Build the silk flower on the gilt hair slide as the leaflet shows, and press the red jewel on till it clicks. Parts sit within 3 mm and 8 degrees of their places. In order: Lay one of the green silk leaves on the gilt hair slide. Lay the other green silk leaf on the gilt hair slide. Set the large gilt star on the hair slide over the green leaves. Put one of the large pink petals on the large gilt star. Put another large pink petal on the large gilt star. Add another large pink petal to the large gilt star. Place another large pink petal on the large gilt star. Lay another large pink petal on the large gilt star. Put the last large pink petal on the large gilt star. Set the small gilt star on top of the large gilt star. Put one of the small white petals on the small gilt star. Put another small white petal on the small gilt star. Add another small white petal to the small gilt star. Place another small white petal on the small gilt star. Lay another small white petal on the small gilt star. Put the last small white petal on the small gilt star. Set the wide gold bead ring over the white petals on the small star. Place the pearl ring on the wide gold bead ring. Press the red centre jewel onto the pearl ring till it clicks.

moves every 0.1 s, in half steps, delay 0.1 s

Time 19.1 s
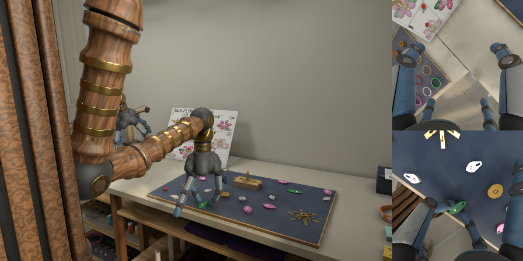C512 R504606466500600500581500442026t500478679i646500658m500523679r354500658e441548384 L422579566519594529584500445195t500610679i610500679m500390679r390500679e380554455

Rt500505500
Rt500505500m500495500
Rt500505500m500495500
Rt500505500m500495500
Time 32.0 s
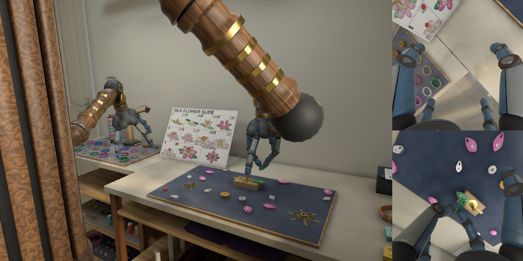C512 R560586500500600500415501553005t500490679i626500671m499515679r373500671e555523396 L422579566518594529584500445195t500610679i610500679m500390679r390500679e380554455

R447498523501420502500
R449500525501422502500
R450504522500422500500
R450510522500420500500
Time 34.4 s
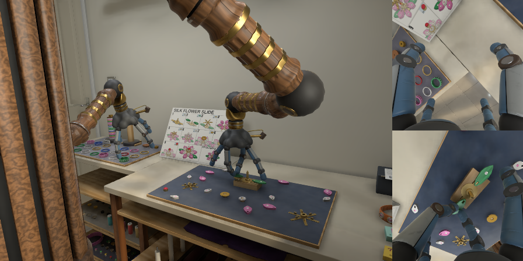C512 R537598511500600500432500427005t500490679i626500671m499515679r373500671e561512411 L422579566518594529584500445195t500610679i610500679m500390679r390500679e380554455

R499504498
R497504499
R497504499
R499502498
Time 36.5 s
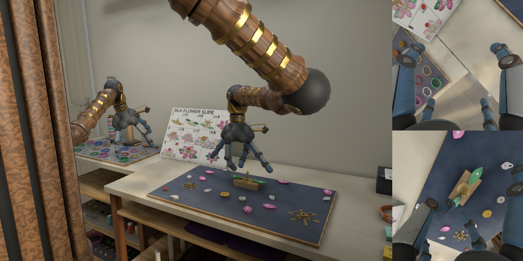C512 R541589506500600500425501434021t500480679i646500657m500520679r362500664e564511404 L422579566519594529584500445195t500610679i610500679m500390679r390500679e380554455

R553488410498534501500
R555496409500534500500r495500496
R554498412498536501500r494500495
R554500412498536501500
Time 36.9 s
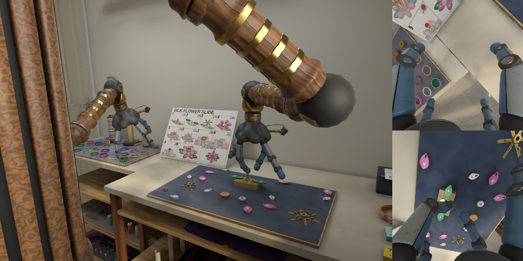C512 R553587486500600501410500457021t500480679i646500657m500520679r361500664e565515382 L422579566519594529584500445195t500610679i610500679m500390679r390500679e380554455

R554500412498534501500r495500496
R553500410498534501500r495500496
R551500410497534499500r495500496
R551500410497534499500r496500497
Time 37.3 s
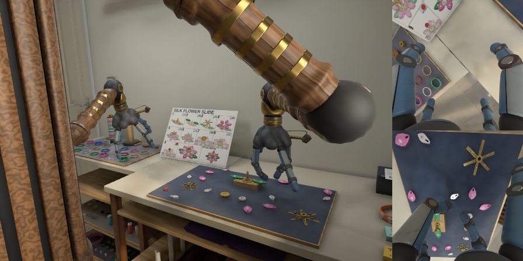C512 R565588466500600501402500483021t500480679i646500657m500520679r357500660e561517361 L422579566519594529584500445195t500610679i610500679m500390679r390500679e380554455

R552502412498534501500
R552510414498534501500
R547530422498534501500
R538546435497530499500
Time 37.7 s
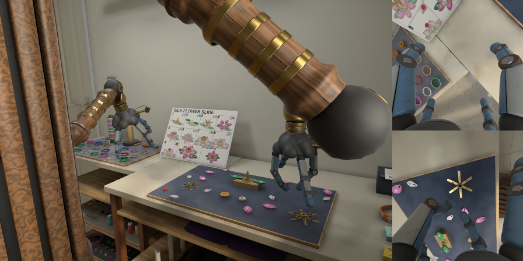C512 R577591447500600501400499510021t500480679i646500657m500520679r355500658e554518345 L422579566519594529584500445195t500610679i610500679m500390679r390500679e380554455

R521548462497520499500
R506540486497510499500
R501524496
hold
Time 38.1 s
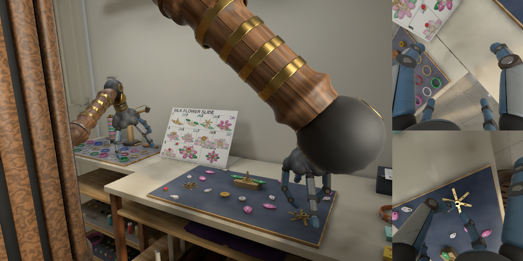C512 R581600442500600499402500520021t500480679i646500657m500520679r355500659e550521343 L422579566518594529584500445195t500610679i610500679m500390679r390500679e380554455

hold
R497496499502500499500
hold
R496498501500500500500
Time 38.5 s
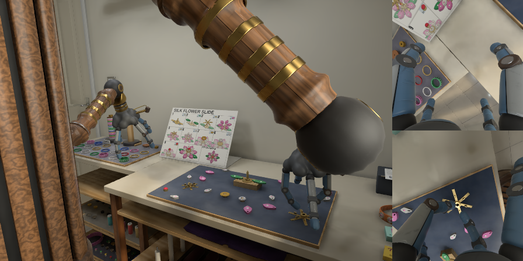C512 R581600442500600500402500520021t500480679i646500657m500520679r355500659e550521342 L422579566518594529584500445195t500610679i610500679m500390679r390500679e380554455

R496500501t500497500m500503500
R498512501t500496500m500504500
R497526499
R497526499
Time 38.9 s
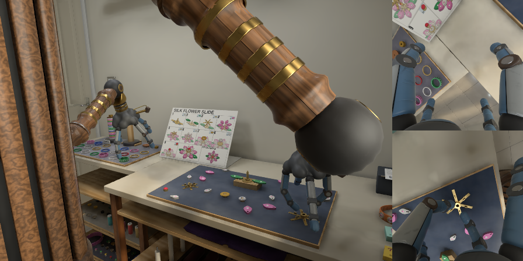C512 R580604442500600500402500519027t500476679i646500657m500523679r355500659e549522343 L422579566518594529584500445195t500610679i610500679m500390679r390500679e380554455

R497520499
R497514499
R498506501
hold
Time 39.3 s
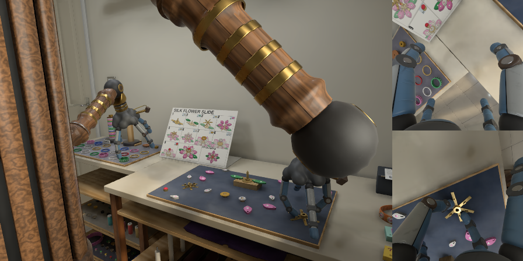C512 R581607442500600500402500519028t500476679i646500657m500524679r355500659e549522344 L422579566518594529584500445195t500610679i610500679m500390679r390500679e380554455

hold
hold
Rt500505500m500495500
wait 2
R497500499t500505500m500495500
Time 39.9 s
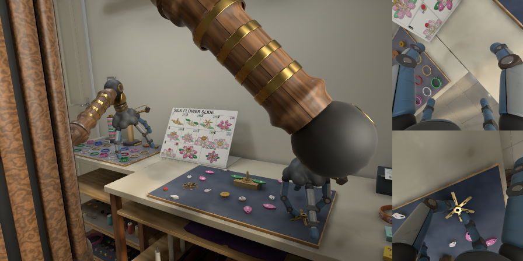C512 R581607442500600500402500519023t500479679i646500657m500522679r355500659e549522344 L422579566518594529584500445195t500610679i610500679m500390679r390500679e380554455

Rt500502499i499500501m500497498
Rt500504498i496500504m500494497r503500502
R499490498i493500506r506500505
R498472501500502500500t500504498i492500507m500493497r507500505
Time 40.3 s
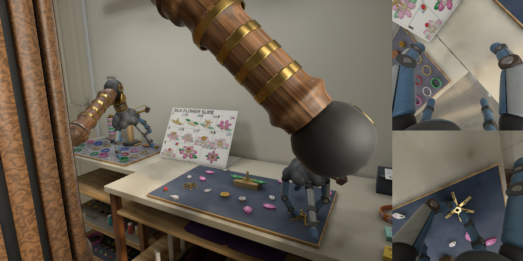C512 R580607442500600500402500519018t500482678i645500658m500519679r356500659e548523344 L422579566518594529584500445195t500610679i610500679m500390679r390500679e380554455

R495448506500504500500i494500505r503500503
R490424514500504500500i495500504r501500501
R481420531500508500500
R468430552500512500500
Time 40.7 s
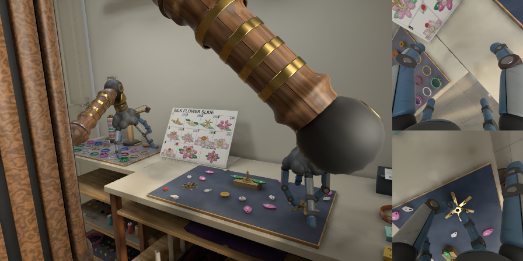C512 R580597443500600500402500522017t500482678i638500665m500519679r365500667e551520343 L422579566518594529584500445195t500610679i610500679m500390679r390500679e380554455

R459450570498514501500
R455472582498514501500
R453488589500514500500
R453494589500516500500
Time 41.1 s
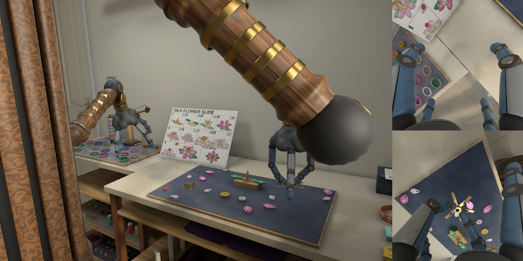C512 R572585458500600500405500532017t500482678i636500666m500519679r364500666e554522356 L422579566518594529584500446195t500610679i610500679m500390679r390500679e380554455

R450498587500516500500t500503499i499500501r501500500
R449498585502514499500
R450498587502514499500
R450498587501514497500r504500503
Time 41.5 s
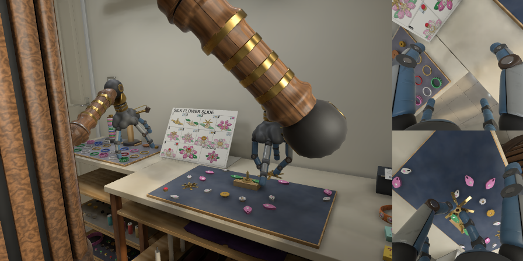C512 R560585480499600499410500545017t500482678i635500667m500519679r366500667e554526380 L422579566518594529584500445195t500610679i610500679m500390679r390500679e380554455

R451500585501514497500r507500504
R455504582502514499500
R461508569504512499500r503500502
R473514546504508499500r502500501
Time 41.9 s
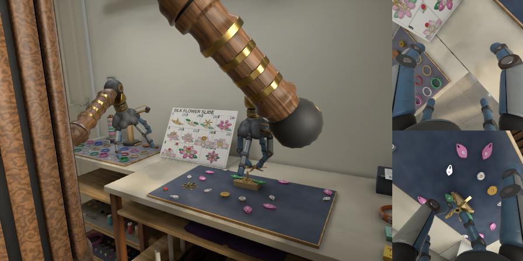C512 R550586499499600498416500554017t500482679i635500667m500519679r373500671e552526398 L422579566518594529584500446195t500610679i610500679m500390679r390500679e380554455

R486512523
R495504506502502499500
hold
hold
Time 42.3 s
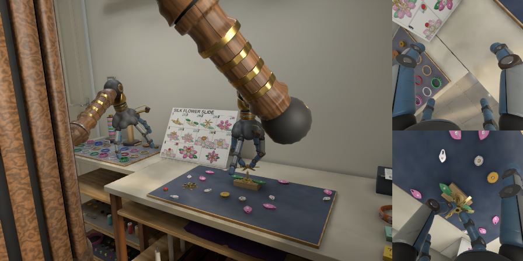C512 R548588504500600499418500557017t500482679i635500667m500519679r374500672e550526400 L422579566518594529584500445195t500610679i610500679m500390679r390500679e380554455

hold
hold
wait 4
R499500498
R497504499500498500500
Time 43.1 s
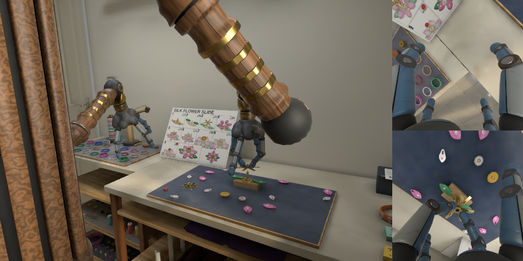C512 R548588504500600500418500557017t500482679i635500667m500519679r374500672e550526400 L422579566518594529584500445195t500610679i610500679m500390679r390500679e380554455

R497508499
R499508498
R499508498
R499508498
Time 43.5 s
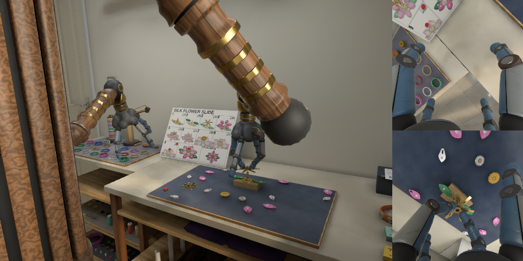C512 R548590504500600500417500556017t500482679i635500667m500519679r374500672e550527400 L422579566518594529584500445195t500610679i610500679m500390679r390500679e380554455

R499508498
R497508499
R497510499
R497508499
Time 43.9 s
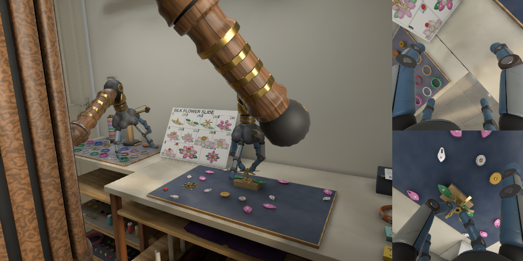C512 R548593504500600499417500556017t500482679i635500667m500519679r374500672e549527400 L422579566518594529584500445195t500610679i610500679m500390679r390500679e380554455

R499508498
R499508498
R497508499
R497508499
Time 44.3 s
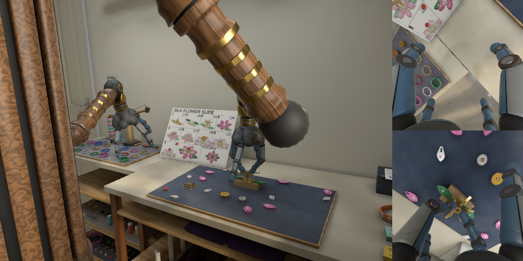C512 R548595504500600500417500556017t500482679i635500667m500519679r374500672e549528400 L422579566518594529584500445195t500610679i610500679m500390679r390500679e380554455

R497510499
R497510497
R497508497
R499508498
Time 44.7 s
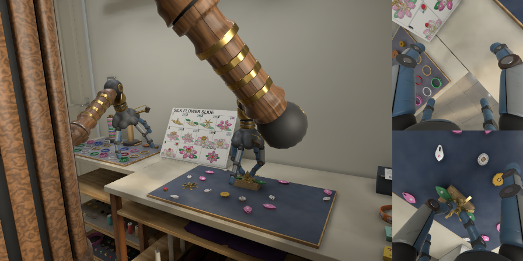C512 R548597504500600499417500556017t500482679i635500667m500519679r374500672e548528400 L422579566518594529584500445195t500610679i610500679m500390679r390500679e380554455

R499508498
R499508498
R499506498e505496503
hold
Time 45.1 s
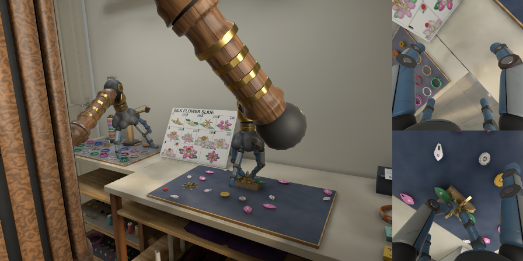C512 R548599504500600500417500556017t500482679i635500667m500519679r374500672e548529400 L422579566518594529584500445195t500610679i610500679m500390679r390500679e380554455

hold
hold
Rt500501499m501496498
Rt500501500m500499500
Rt500499500m500501500
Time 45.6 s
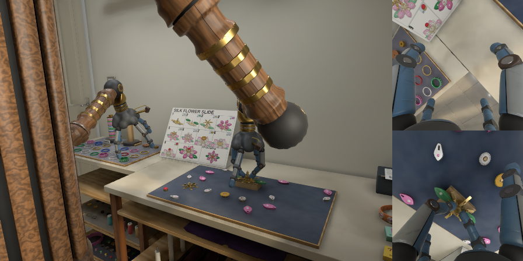C512 R548599504500600500417500556017t500482678i635500667m500519679r374500672e548528400 L422579566518594529584500445195t500610679i610500679m500390679r390500679e380554455

Rt500498500m500502500
Rt500497500m500503500
Rm500503500
Rt500498500i505500496m500502500r492500495
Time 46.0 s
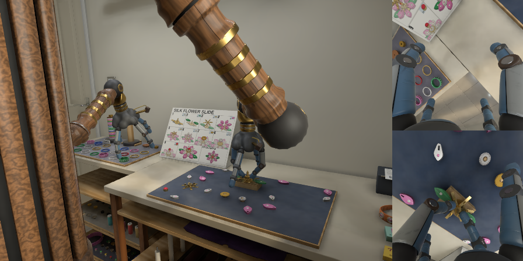C512 R548599504500600500417500556022t500480679i635500667m500522679r374500672e548528400 L422579566518594529584500445195t500610679i610500679m500390679r390500679e380554455

Ri507500494r487500491
R497494499t500499500i509500492r486500490
R497482499i509500492r488500491
R500468494500496500500i509500492r492500494
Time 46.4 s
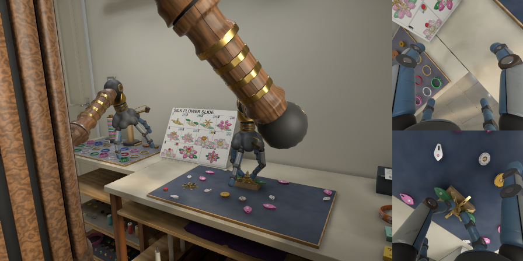C512 R548598504500600500417500556024t500478679i638500664m500522679r360500662e548528400 L422579566518594529584500445195t500610679i610500679m500390679r390500679e380554455

R503458484500488500500i507500494r494500496
R507462464500470500500i503500497
R514476433500442500500i505500496
R519490408500424500500e540474416
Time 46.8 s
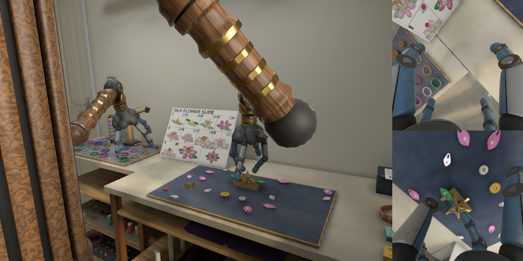C512 R549591498501600500408501540024t500478679i641500662m500522679r354500658e551527396 L422579566519594529584500445195t500610679i610500679m500390679r390500679e380554455

R521498401501420502500i503500497e544464408
R521500401499420503500i504500496
R521502401496420501500
R520510405498420501500
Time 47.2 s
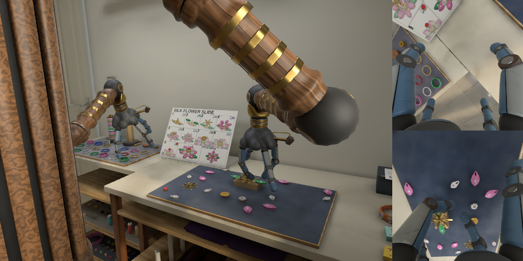C512 R554591474501600501404501471024t500478679i642500662m500522679r354500658e562517369 L422579566519594529584500445195t500610679i610500679m500390679r390500679e380554455

R518524412498422501500
R513536429498436501500
R506540460498462501500
R501532485498484501500
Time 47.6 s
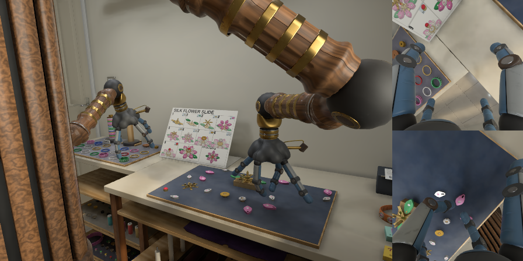C512 R558598459501600500428501431024t500478679i642500661m500522679r354500658e567508357 L422578566518594529584500445195t500610679i610500679m500390679r390500679e380554455

R499516496498494501500
R498502501
hold
hold
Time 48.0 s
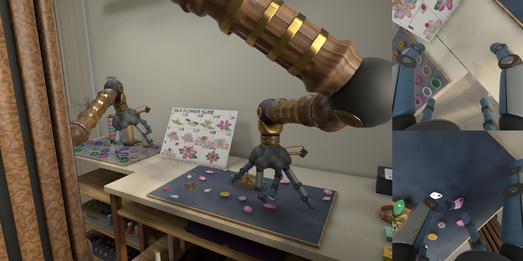C512 R558600458500600499430500429024t500478679i642500661m500522679r354500658e567508357 L422579566518594529584500445195t500610679i610500679m500390679r390500679e380554455

R497512499500504500500t500497500m500502500
R498526501t500494500m500506500
R498528501502502499500t500494500
R496522499502502499500
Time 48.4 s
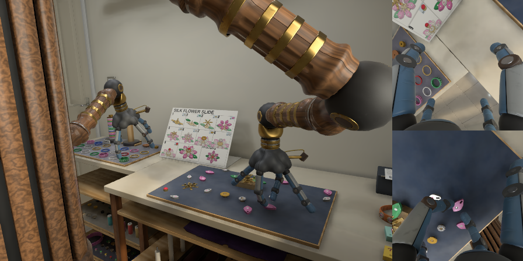C512 R558604459500600500429500430031t500474679i642500661m500525679r354500658e566509358 L422579566518594529584500445195t500610679i610500679m500390679r390500679e380554455

R497514497
R497506499
hold
hold
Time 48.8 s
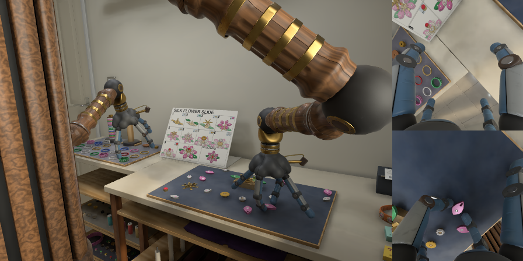C512 R558607458500600500428500430036t500472679i642500661m500528679r354500658e565511358 L422579566518594529584500445195t500610679i610500679m500390679r390500679e380554455

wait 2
Rt500505500i504500496m500495500
hold
Rt500505500
Rt500505500m500494499
Rt500501500m500497499
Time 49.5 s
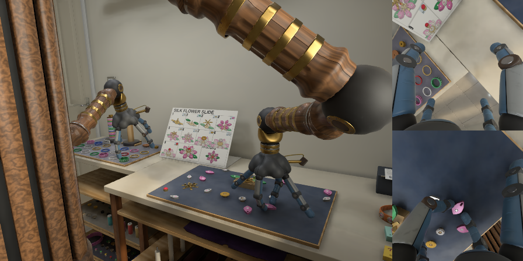C512 R558607458500600500428500430027t500477679i641500662m500524679r354500658e565511358 L422579566518594529584500445195t500610679i610500679m500390679r390500679e380554455

Rt500504498i502500498m500493497r503500503
Ri499500501m500493497r506500505
Rt500504498i497500502r507500506
R498490501i497500502r507500506
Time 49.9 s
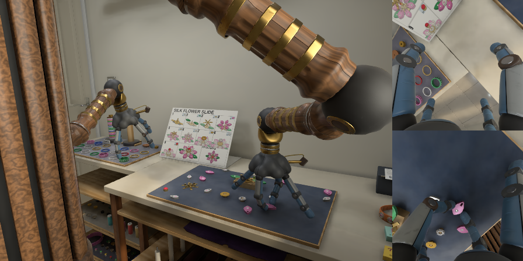C512 R558607459500600500428500430023t500479678i639500664m500521678r358500661e565511358 L422579566518594529584500445195t500610679i610500679m500390679r390500679e380554455

R498472501500498500500i497500502r507500505
R493454511500494500500i494500504e511488509
R485440526500488500500i493500505r502500502e517484528
R475442548500480500500r504500503e523482553
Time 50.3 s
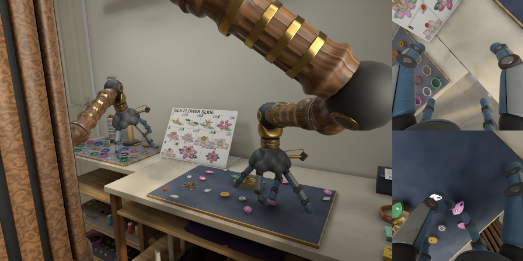C512 R557600460500600500431500428023t500479678i634500667m500521678r366500667e568508360 L422579566518594529584500445195t500610679i610500679m500390679r390500679e380554455

R465458570498474501500i495500503r505500503e523486579
R461478584498474501500r503500502
R458490587500474500500
R458496587502472499500i498500501r502500501
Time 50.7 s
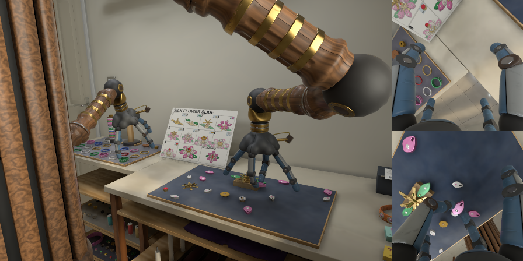C512 R550593476500600499445499416023t500479678i628500671m500521678r370500670e571505379 L422579566518594529584500446195t500610679i610500679m500390679r390500679e380554455

R460498584502474499500
R460500584502474499500
R461502582502474499500r502500501
R469504567502480499500
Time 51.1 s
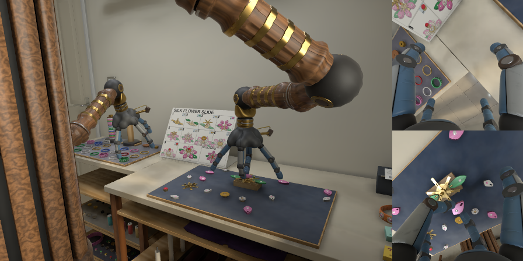C512 R542593494500600499462499407023t500479678i627500671m500521678r372500671e571504395 L422579566518594529584500446195t500610679i610500679m500390679r390500679e380554455

R478510543502486499500
R488510523502492499500
hold
hold
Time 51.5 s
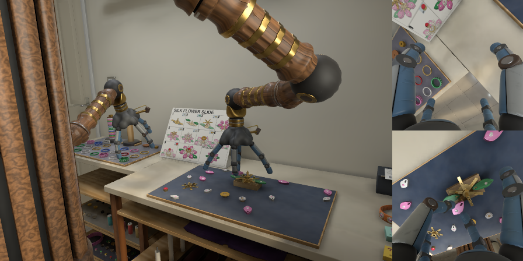C512 R537595505500600499473499404023t500479678i627500671m500521678r373500671e568504408 L422579566518594529584500445195t500610679i610500679m500390679r390500679e380554455

hold
hold
hold
hold
hold
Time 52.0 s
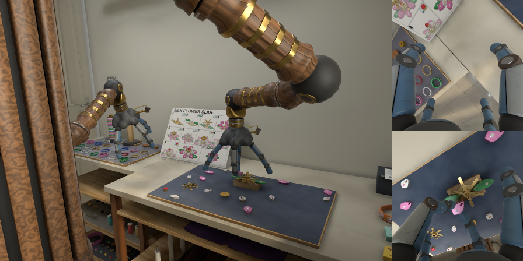C512 R537595505500600500473500404023t500479678i627500671m500521678r373500671e568504408 L422579566518594529584500445195t500610679i610500679m500390679r390500679e380554455

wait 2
R497504499
R497508499500502500500
R499508498
R499506498
R497504499
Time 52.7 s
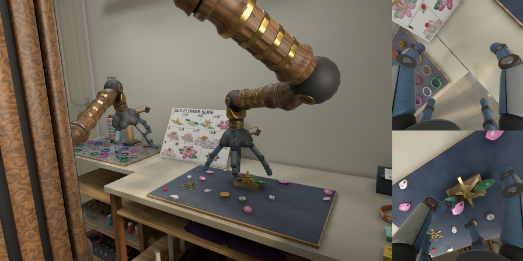C512 R537597505500600500473500404023t500479678i627500671m500521678r373500671e568505407 L422579566518594529584500445195t500610679i610500679m500390679r390500679e380554455

R497504499
R499504498
R499504498
R497504499
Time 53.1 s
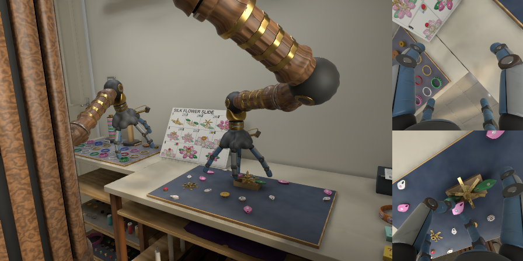C512 R537598505500600500473500404023t500479678i627500671m500521678r373500671e567505407 L422579566518594529584500445195t500610679i610500679m500390679r390500679e380554455

R497502499
hold
hold
Rt500502499m500498499
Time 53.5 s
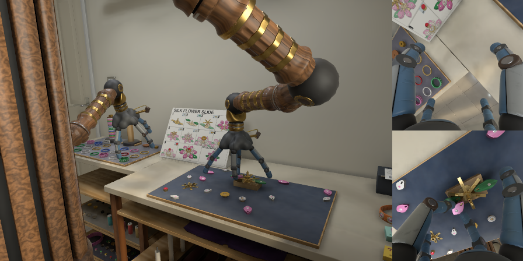C512 R537599504500600500472500404023t500479678i627500671m500521678r373500671e567505407 L422579566518594529584500445195t500610679i610500679m500390679r390500679e380554455

Rt500499500m500499500
Rm500501500
Rt500498500m500502500
Rt500498500m500503500
